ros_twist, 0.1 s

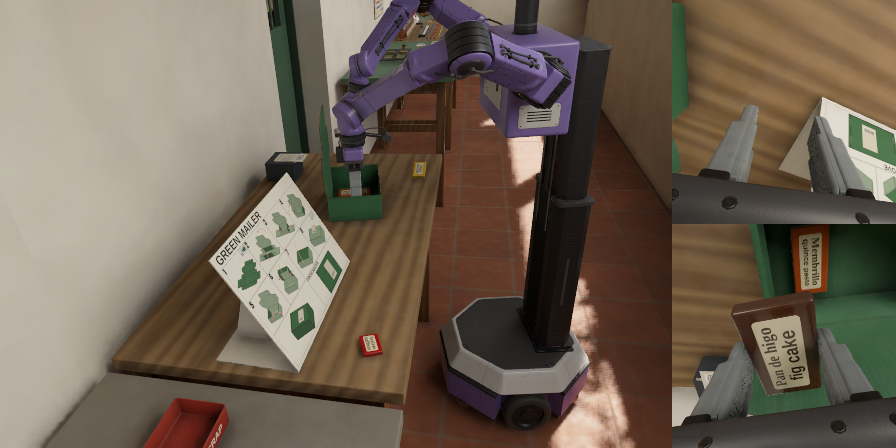R 551 -145 225, 24 1 -97, -7 100 0, 55. L 540 245 192, 0 0 -100, 0 100 0, 45. Base. Camera 515 1518 781, 6 -88 -48, -100 -2 -8

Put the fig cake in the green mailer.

right_twist: {linear: {x: 0.004, y: 0.206, z: -0.104}, angular: {x: 0.00, y: 0.00, z: -0.21}}
right_gripper: {position: 0.047}
left_twist: {linear: {x: 0.000, y: 0.000, z: 0.000}, angular: {x: 0.00, y: 0.00, z: 0.00}}
left_gripper: {position: 0.045}
cmd_vel: {linear: {x: 0.000, y: 0.000}, angular: {z: 0.00}}
